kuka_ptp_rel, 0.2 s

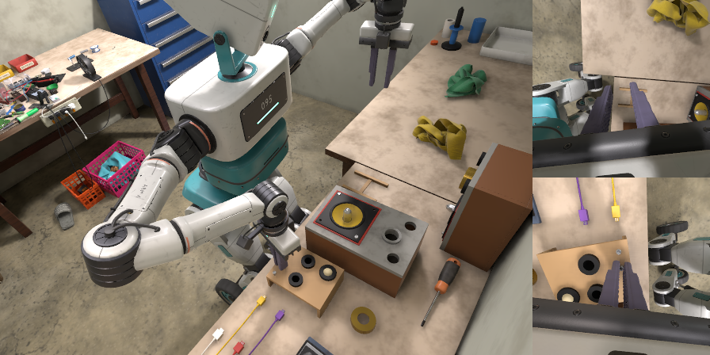R joints 116 62 -125 137 -90 74 2, 311 -241 71, 0 0 -100, -94 35 0, 8. L joints 138 67 -105 116 -60 108 -31, 335 310 297, 0 0 -100, 99 12 0, 31. Torso joints 269. Base. Camera 607 -577 853, -46 52 -72, 82 55 -12

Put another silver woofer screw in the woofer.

R: PTP_REL {A1 0.54, A2 0.16, A3 0.40, A4 0.09, A5 0.77, A6 0.51, A7 -0.42}
R: GRIP(0.0)
